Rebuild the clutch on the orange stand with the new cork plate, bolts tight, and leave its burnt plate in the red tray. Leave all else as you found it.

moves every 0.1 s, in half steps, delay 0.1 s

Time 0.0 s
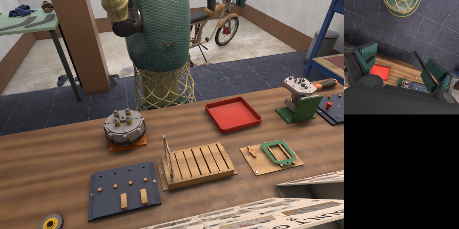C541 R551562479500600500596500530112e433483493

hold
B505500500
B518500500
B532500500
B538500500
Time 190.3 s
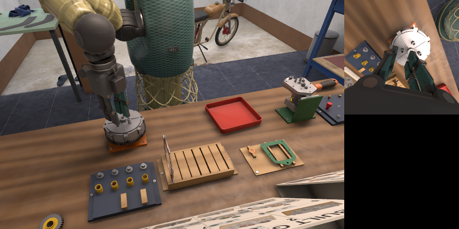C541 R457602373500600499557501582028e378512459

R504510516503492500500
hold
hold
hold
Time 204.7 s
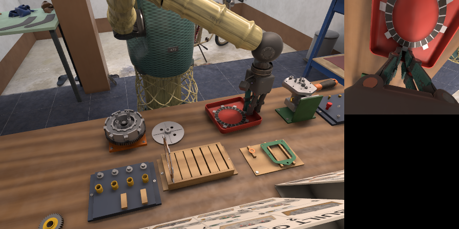C541 R569628405501600501469500595011e462523437

R500498500500500500506
hold
hold
R500496500
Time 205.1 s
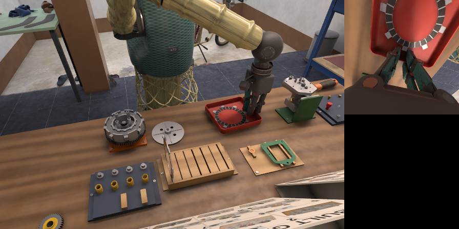C541 R569628405501600501469500595017e462523437

R501484501
R501472501
R499466501
R497464500500500500505
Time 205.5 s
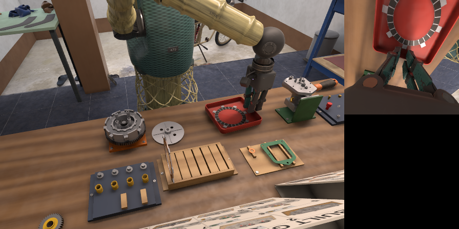C541 R569623405501600501470500595017e461522438

R492446494501502496500
R482432487504502493500e456488498
R455446466513506484500
R429472443521510476500
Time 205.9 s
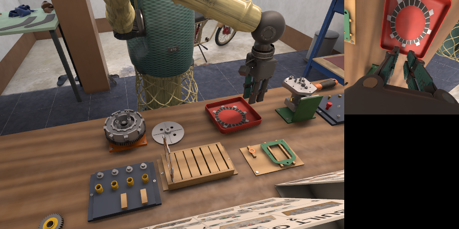C541 R566611403505600503471499596022e456518439

R414486431524512470500
R412486432524512468500e363562459
R414484436523512466500e367568466
R414488433521512468500e378570474
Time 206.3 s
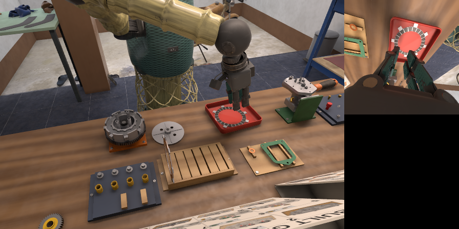C541 R548607389528594518478488597022e429527431

R414488433521510468500e388572481
R415486435521510468500e397574487
R415484435518512468500e404574491
R417484433518512468500
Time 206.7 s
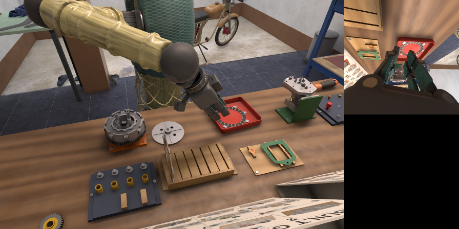C541 R529604374551581529482478596022e404542427

R417484433518512465500
R418486435517512466500
R417484433516512465500
R417484433516510465500
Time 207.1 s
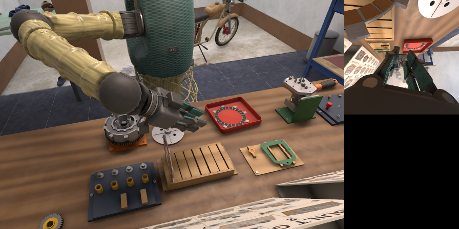C541 R510601359572561532484470594022e386557427

R417484433516512465500e452570506
R417484433514512463500e460570503
R408492428514512463500e466566506
R381492409511516463500e467560507
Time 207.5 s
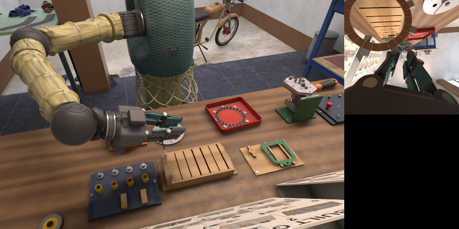C541 R498596348588535532481464591020e377572428

R376504412513514465500e477566503
R415494432511512463500
R490490459507510470500
R550502482504506479500
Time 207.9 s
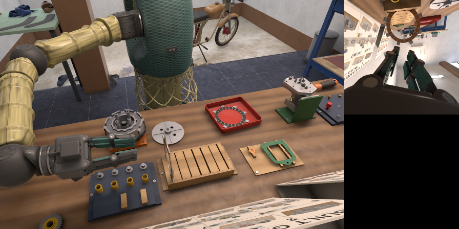C541 R472595330597507524481462590022e372584429

R578508502503502489500
R569512510501502496500
R535504510
hold
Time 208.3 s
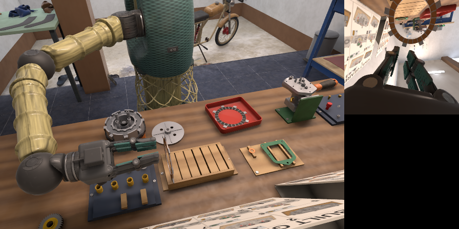C541 R487596330597500523479462590022e377589426

hold
hold
hold
hold
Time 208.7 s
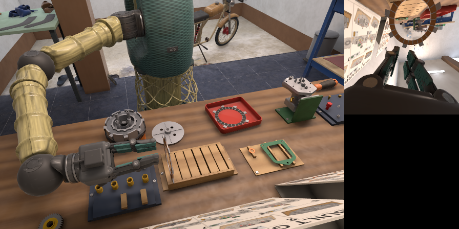C541 R485597330598499522479462590022e377590426

R503498503
R501498504
hold
R506496503
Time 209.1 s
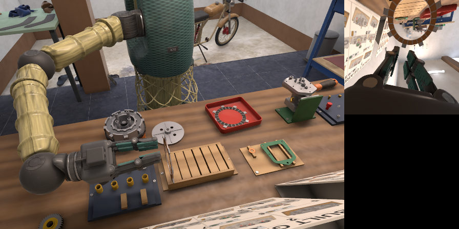C541 R486596331597500522479462590022e376589426

hold
hold
hold
R516500504
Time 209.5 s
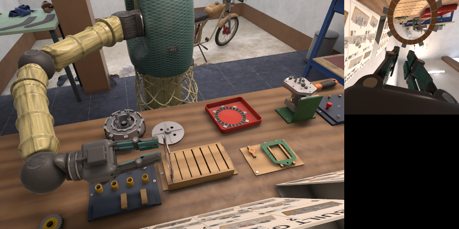C541 R486596331597500522479462590022e377589426

R528502506
R533502504
R528498506
R516498504
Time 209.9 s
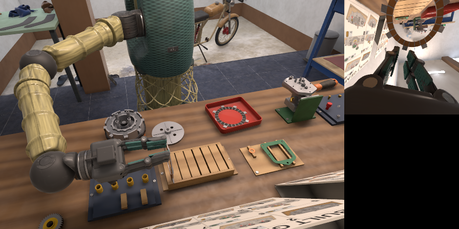C541 R492597331597500522479462590022e378589425

hold
hold
hold
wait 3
R497500500
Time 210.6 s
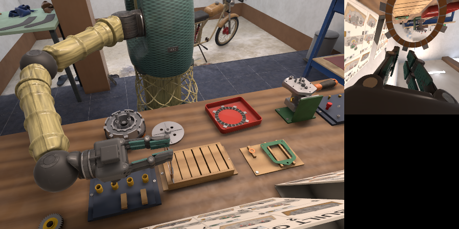C541 R493596332597500522479462590022e379589425

hold
hold
R501500501
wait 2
R504498501
R506498503
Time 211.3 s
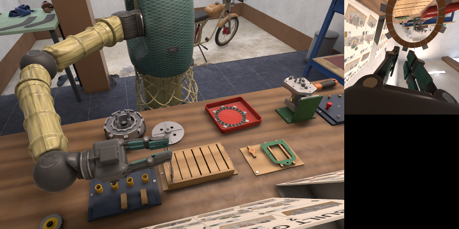C541 R492597331597500522479462590022e379589425

R506498503
hold
hold
R500498500
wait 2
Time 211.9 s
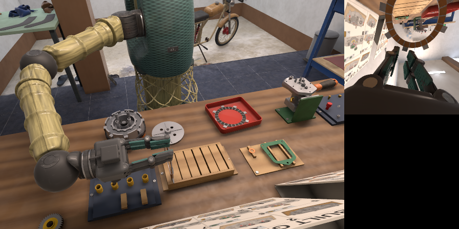C541 R493596332597500522479462590022e379589425

R501498501500500500478
hold
hold
hold
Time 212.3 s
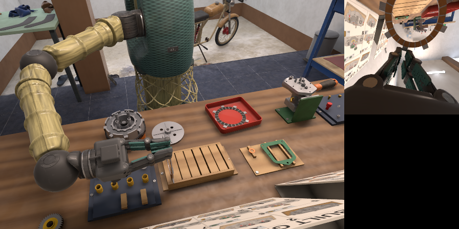C541 R493596332597500522479462590011e379589425

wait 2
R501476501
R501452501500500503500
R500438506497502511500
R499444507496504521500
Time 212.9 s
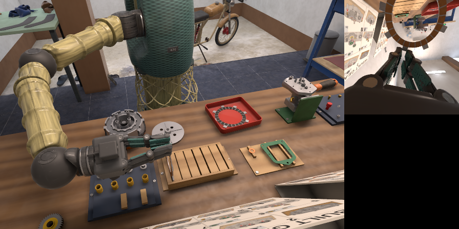C541 R493592332597500522479462590011e379587425

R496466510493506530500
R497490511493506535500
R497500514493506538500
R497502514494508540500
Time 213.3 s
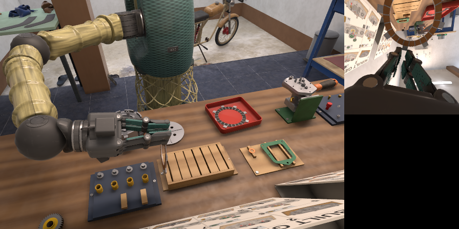C541 R492584333596520518490463592012e376574428

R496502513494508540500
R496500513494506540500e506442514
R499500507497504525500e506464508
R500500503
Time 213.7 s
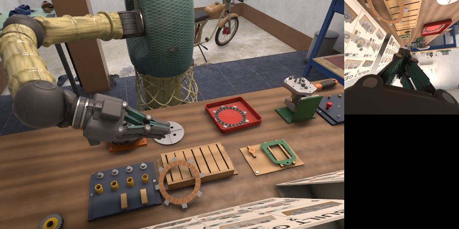C541 R491585336587547512506466594000e376561431

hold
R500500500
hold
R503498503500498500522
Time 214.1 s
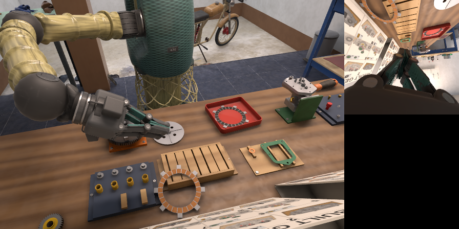C541 R491585336586550511508466594000e376559432

R506506503497480508500
R510516504491458517500
R517522506490446521500
R516522507487442521500
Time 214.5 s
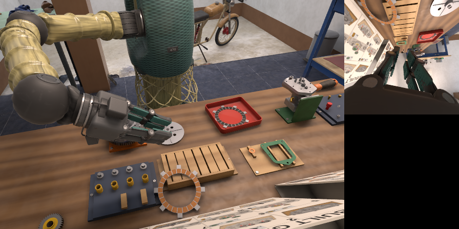C541 R491587337580556522495469595022e384558428

R513520507484440521500
R513522504483440520500
R514520506480440517500
R514520506477440514500
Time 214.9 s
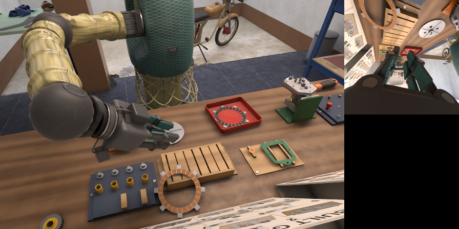C541 R494591337556570545459476588022e409558420

R511520506476442513500
R513522504476442510500
R513520504476442507500
R511520503475440506500e541494502
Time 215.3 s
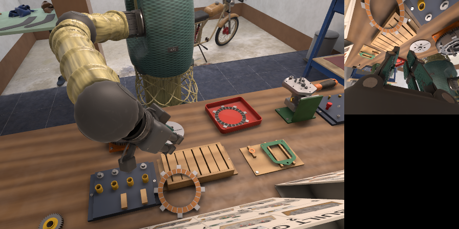C541 R496596338529582550427485567022e427558418

R511520503473440501500
R513520501475442497500
R513522501475442494500
R513528504476444493500
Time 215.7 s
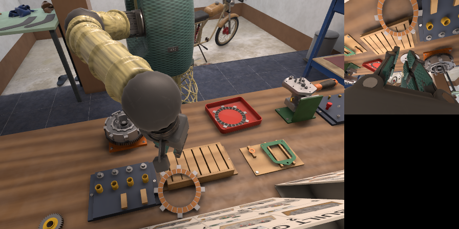C541 R499601339508591542405494531022e433556418

R508540511483460494500
R504552516490478496500e462510498
R501542513
R500520506
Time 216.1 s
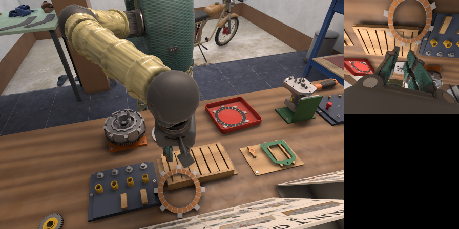C541 R501609341500595531400500501022e427555419

hold
R503498503
hold
hold
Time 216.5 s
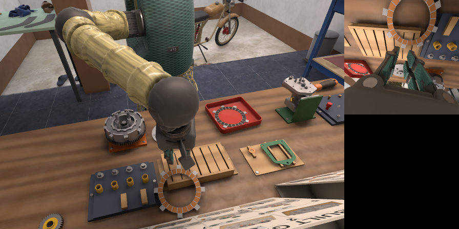C541 R501612341501595530400501501022e425555419

R501512507
R503524511
R503528511
R503524508
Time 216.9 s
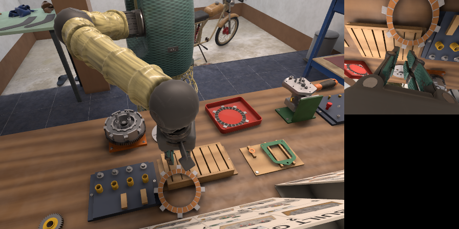C541 R501615343501595530400501501022e424556419

R500514506
hold
hold
hold
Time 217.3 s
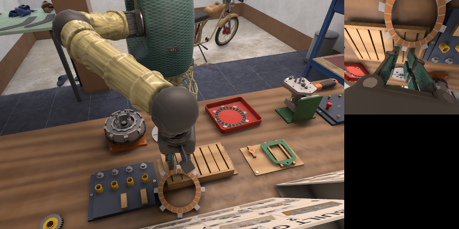C541 R501618344501595530400501501022e423557418

R503500500
R504500501
hold
R501498501500500500478
R500498500
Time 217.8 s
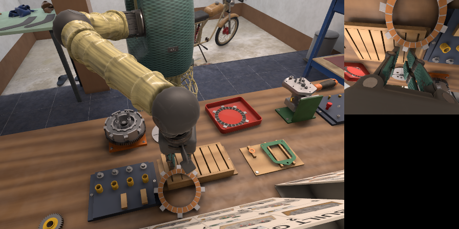C541 R501618344501595531400501501022e423557418

hold
hold
hold
hold
R500476503497500500500
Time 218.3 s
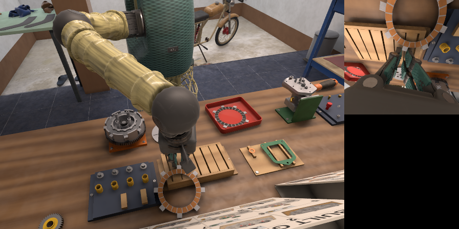C541 R501618344501595531400501501011e423557418

R497454506494500500500
R494442511484504501500
R491446517476506501500e448452524
R487446521472506500500e436448530
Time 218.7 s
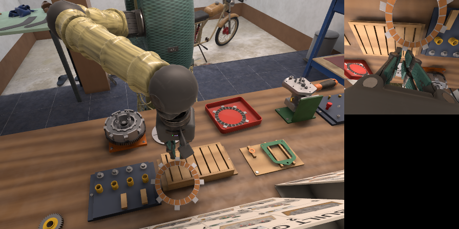C541 R500609345500597523400500503011e420551421

R484450524472506500500e436448532
R477456537476510501500e433452535
R472466551482514501500e429458537
R463480562490518501500e429470537
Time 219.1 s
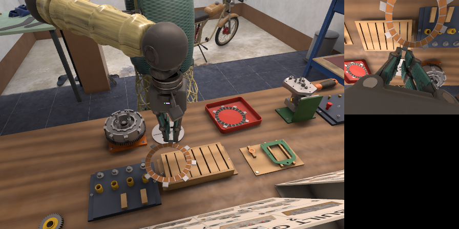C541 R496599352501600503400500509011e406540428

R459492566499518501500e433482532
R460500568501518501500e435488531
R460500568503520500500e438488531
R459498569503520500500e439490532
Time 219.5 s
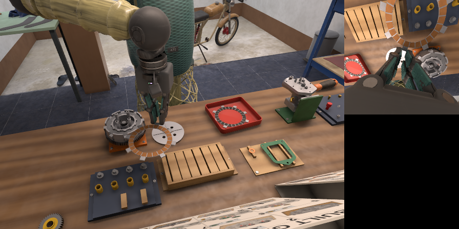C541 R487598366500600499403500523011e390535436

R459498569503520500500e439492535
R460500568501518501500e443496534
R459500569501520501500e442496535
R459498569503520500500e443498537
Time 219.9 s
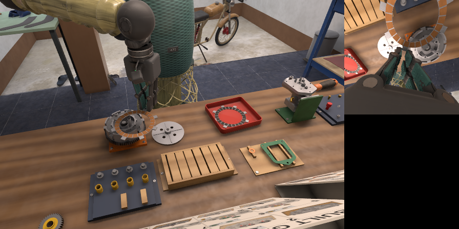C541 R478598381500600499407501537011e377533443

R460502568503518500500e448502535
R466522556501516501500e455510525
R474542542501512501500e466516514
R486554523504506501500e483520500
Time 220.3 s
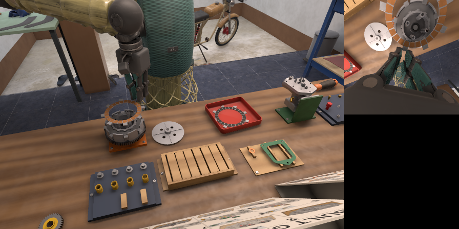C541 R470601394500600499413501549011e365534451

R496552507
R501534501
R503512500
R501500501
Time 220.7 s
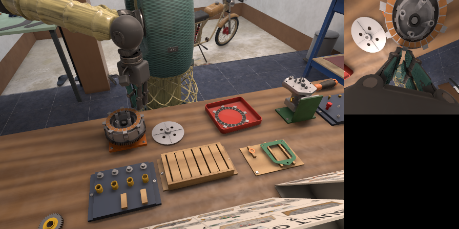C541 R469610396500600501413499550011e362537450

R500500500
hold
hold
hold
R500502503
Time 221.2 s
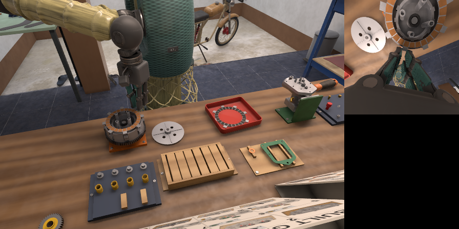C541 R469610396500600501413500550011e362537450

R500506503
R500510503
R501510501
R501510501
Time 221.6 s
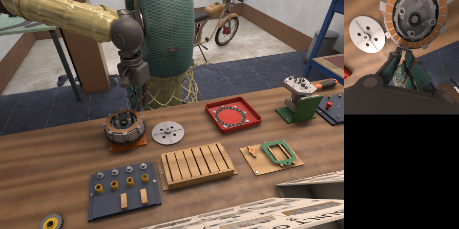C541 R469612396500600501413500550011e362538450

R501510501
R500508500
R500504500
hold
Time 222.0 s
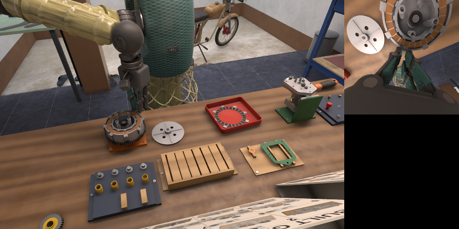C541 R469614396500600501413500550011e362538450

hold
R501500501500500500510
R501500501500500500509
hold
hold
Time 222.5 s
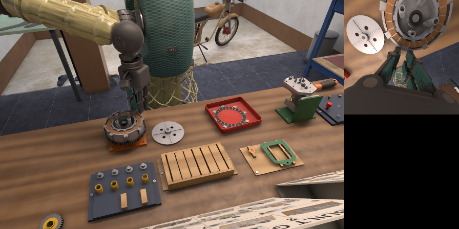C541 R469614397500600501413500550021e362538450

R500492500
R500480500
R501470501
R501466501
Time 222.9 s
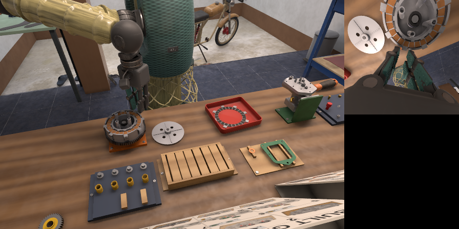C541 R469612396500600501413500550020e362537450

R513468493e511490497
R537472475e537486480
R564482456499500501514e567482465
R584492442e588482455
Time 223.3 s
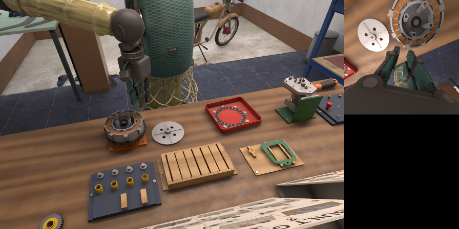C541 R472605394500600501413500550020e366535449

R588514441e592492451
R575544448e581506454
R551566463e555520462
R523570483e523526475
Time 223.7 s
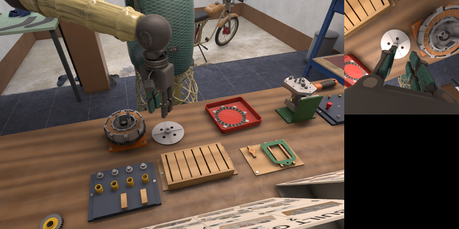C541 R490608382499600501413499550034e385533439

R504556496
R499528501
hold
hold
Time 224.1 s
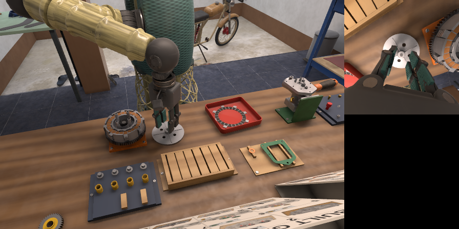C541 R492620380500600500413499550034e388537435

R500500500
hold
hold
R500500500
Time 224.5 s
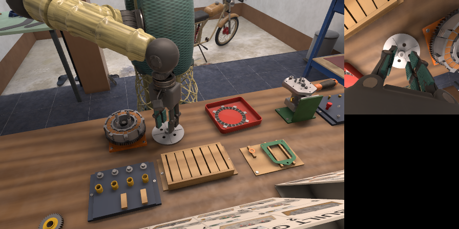C541 R493620380500600500413500550034e388537435

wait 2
R500500500
hold
R500500500500500500494
R501508501
R501516501
